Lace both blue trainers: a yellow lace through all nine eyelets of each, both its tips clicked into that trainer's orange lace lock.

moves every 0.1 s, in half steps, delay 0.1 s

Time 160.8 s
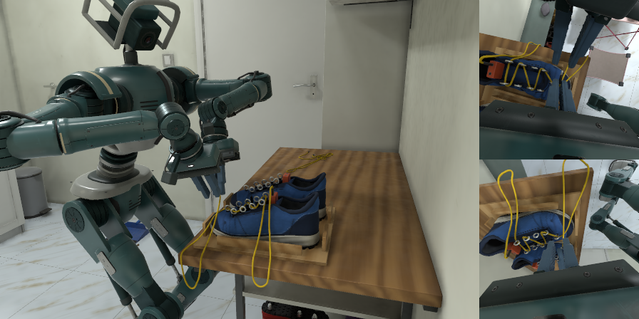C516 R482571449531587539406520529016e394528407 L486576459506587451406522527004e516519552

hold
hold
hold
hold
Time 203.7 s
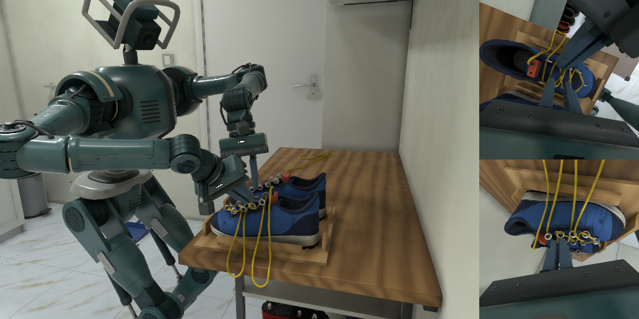C516 R504573446558563551419553526004e398532407 L505573457512595472403517517018e511512545

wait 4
L497502492
L497502486500502500500
L497502484
L499502486
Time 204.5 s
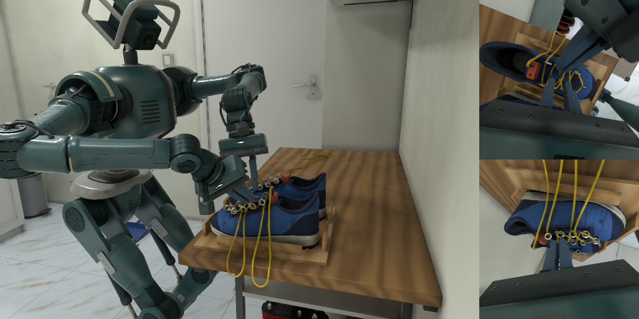C516 R504573446558564551419553526004e398532407 L505573455512595472403517518018e510512544

hold
hold
hold
L500500500498500502482
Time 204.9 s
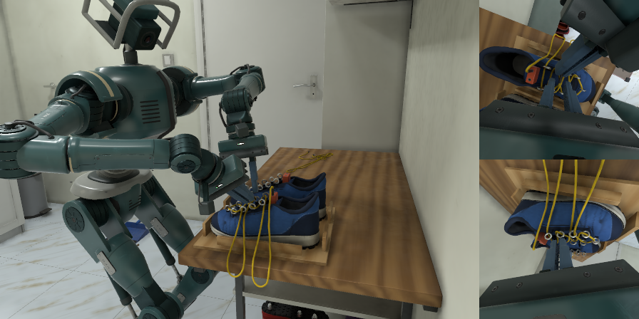C516 R504573446558564551419553526004e398532407 L505573453511595472403517518018e509513542

hold
L500500500500500500500
hold
hold
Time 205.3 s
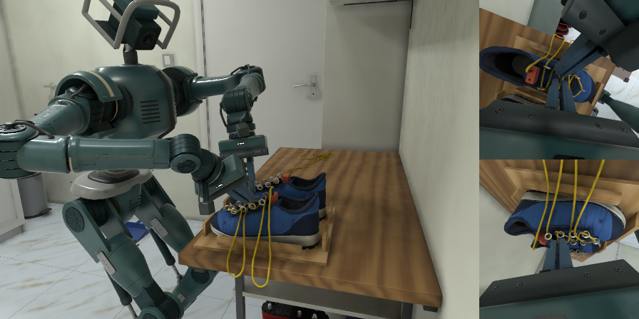C516 R504573446558564551419553526004e398532407 L505573453511595472403516518005e510513543

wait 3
R500500500500500500510
R500500500500500500506
hold
hold
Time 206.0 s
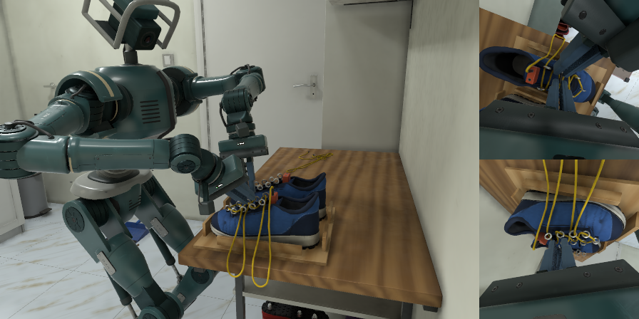C516 R504573446558563551419553526010e398532407 L505573453511595472403517518004e510513542

R502500496500500506514 L504498500500502498500
R505498492503500514500 L512496501500504496500
R511498485506500522500 L522494502499508492500
R515496479508500530500 L528490504501510488500
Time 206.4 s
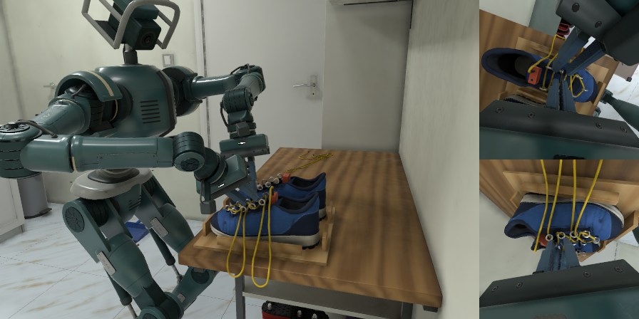C516 R505573444552567553415545527024e402532407 L507572453513595471404519521004e510513543

R513496479508500531500 L528490504501510488500
R511496483506502526500 L524492504501508490500
R509504491503502518500 L518500503500506494500
R508514499 L510510499
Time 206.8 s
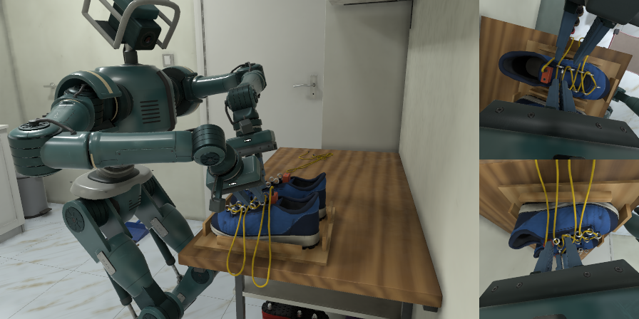C516 R507572440539573556408527529024e411532408 L512571454518594471407526527004e510511544

R506518504 L506516500
R504512502500500500500
hold
hold
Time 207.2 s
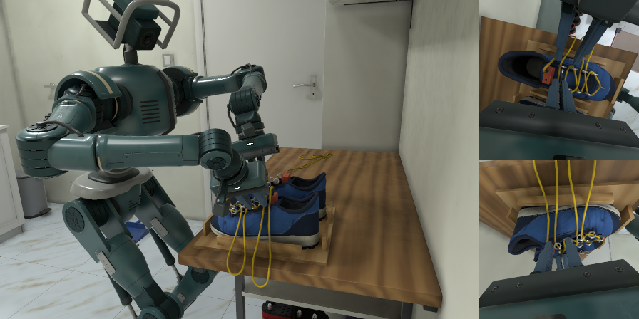C516 R508574441539573557408526529024e412532408 L513573454518594470407526527004e511513544

hold
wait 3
R506498500500500500486 L502508496
R512498501 L504514494502500498500
R512500501 L504514494
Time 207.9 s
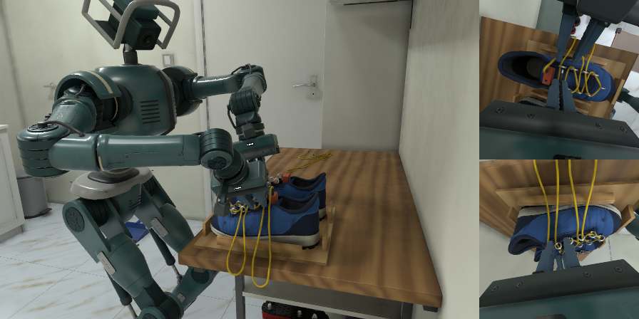C516 R509574441539573557408526529015e413532408 L513574454518594470407526527004e511513544

R506504502 L502510494
R504508502 L499506490
R504512502 L497506486
R504510502 L495504484
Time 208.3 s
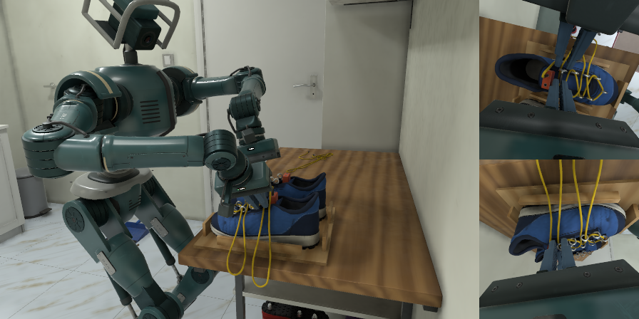C516 R511576441539573557408526529010e415533408 L513576451519594471408527528004e509515541

R502508502 L495504484
L497502486
L499502490
hold
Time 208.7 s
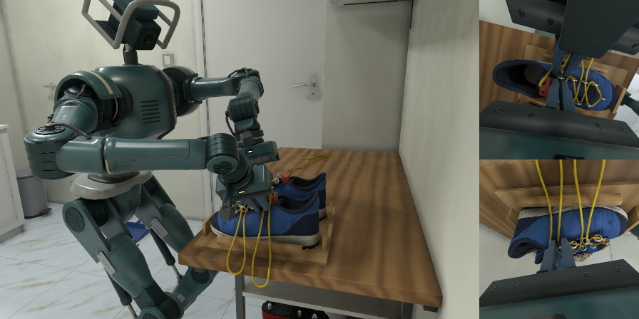C516 R511577441538573557408526529010e415534408 L513577449519594471408527528004e507515538

hold
hold
R498500500500500500490
hold
R498500500
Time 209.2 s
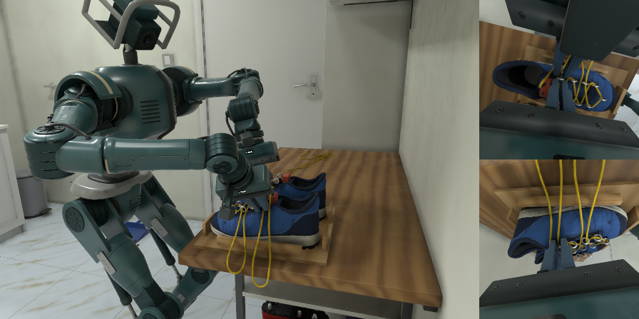C516 R511577442538573557408526529005e415534408 L513577449519594471408527527004e507516538

hold
L500500500
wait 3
L498500500500500500510
R500500498500498500500 L498500500500500500505
R500500494496494500500 L498500502
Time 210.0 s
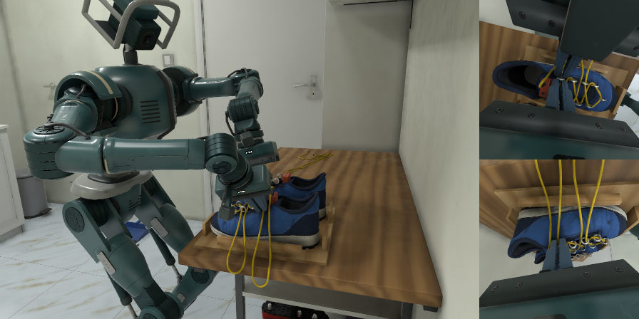C516 R510577442538573557408526529004e415534408 L512577449519594471408527528007e507516538

R499500490488490501500
R501498482476484500500 L500500502496500502497
R502496478468478498500 L500498502492502503500
R506494474468478496500 L500498504490502503506
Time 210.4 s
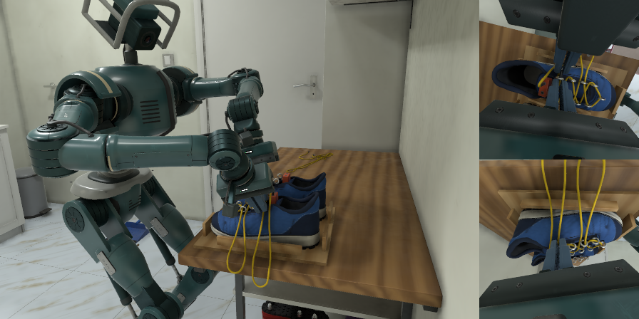C516 R510576439533579552406529517004e418531409 L512577449518593469408527527003e508516540

R504496470474482498500 L501496508492502503500
R500496466 L499494508
R499494480496500500500 L496488502500500500497
R495494484504508502500 L496484502
